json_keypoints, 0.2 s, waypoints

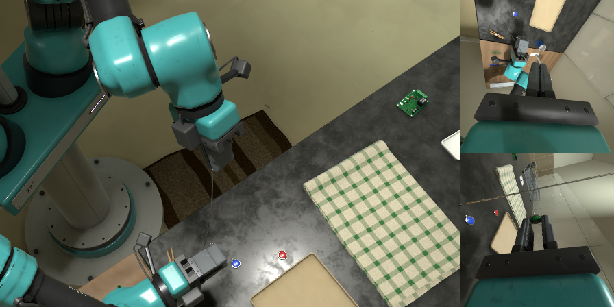R 689 -158 153, 46 89 -1, 1 1 100, 18. L 662 -81 391, 35 -18 -92, 90 -21 39, 1. Camera 869 -393 1080, -25 41 -88, 88 48 -2
{"right": {"points": [634.7, -265.1, 153.7, 689.2, -158.4, 133.8, 689.4, -158.2, 171.8]}, "left": {"points": [619.9, -59.6, 500.8, 672.0, -83.1, 394.7, 653.0, -78.8, 386.5]}}

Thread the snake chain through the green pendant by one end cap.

{"right": {"points": [634.5, -265.0, 153.7, 689.0, -158.1, 142.9, 689.1, -158.0, 162.9]}, "left": {"points": [615.0, -57.9, 538.4, 671.0, -82.8, 434.7, 653.1, -78.9, 426.1]}}
